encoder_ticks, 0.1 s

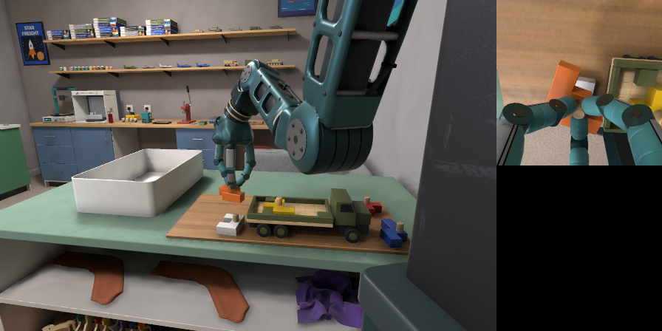R joints -7 12 103 23 -81 147, 485 94 116, 1 1 -100, -73 -69 -1, 8, tips 0 -13 152, 10 6 152, -11 6 152. Torso joints 759. Base. Camera -162 183 329, 95 -18 -26, -19 -98 -1
1969,2180,3225,2313,1124,3723,8,0,-13,152,10,6,152,-11,6,152,759,0,0,2048

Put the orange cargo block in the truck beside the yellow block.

2100,2151,3342,2420,960,3605,0,0,2,144,-9,-5,140,9,-5,140,759,0,0,2048
